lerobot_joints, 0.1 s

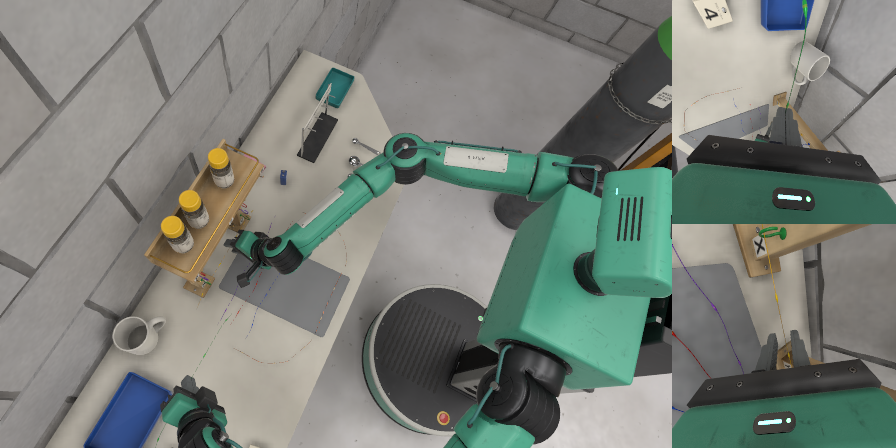R joints 77 -8 -97 59 -147 66 -8, 758 167 909, 74 2 -68, 68 2 74, 20. L joints 29 66 -10 96 -95 73 -85, 635 496 1058, 57 -37 -74, 80 3 60, 0. Torso joints 656. Base. Camera 425 449 2044, 10 -38 -92, -89 -45 9
{"right_j1.pos": 76.8, "right_j2.pos": -8.4, "right_j3.pos": -96.5, "right_j4.pos": 59.0, "right_j5.pos": -147.2, "right_j6.pos": 66.3, "right_j7.pos": -7.7, "right_grip.pos": 18, "left_j1.pos": 29.4, "left_j2.pos": 65.6, "left_j3.pos": -9.8, "left_j4.pos": 96.1, "left_j5.pos": -94.7, "left_j6.pos": 72.8, "left_j7.pos": -84.6, "left_grip.pos": 0, "t1.pos": 655.7, "forward.pos": 0.0, "left.pos": 0.0, "turn_left.pos": 0.0}

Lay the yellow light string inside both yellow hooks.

{"right_j1.pos": 76.5, "right_j2.pos": -8.9, "right_j3.pos": -96.6, "right_j4.pos": 57.3, "right_j5.pos": -147.2, "right_j6.pos": 65.3, "right_j7.pos": -8.3, "right_grip.pos": 15, "left_j1.pos": 29.4, "left_j2.pos": 65.6, "left_j3.pos": -9.8, "left_j4.pos": 96.1, "left_j5.pos": -94.7, "left_j6.pos": 72.8, "left_j7.pos": -84.6, "left_grip.pos": 2, "t1.pos": 655.7, "forward.pos": -0.2, "left.pos": -0.1, "turn_left.pos": 0.0}
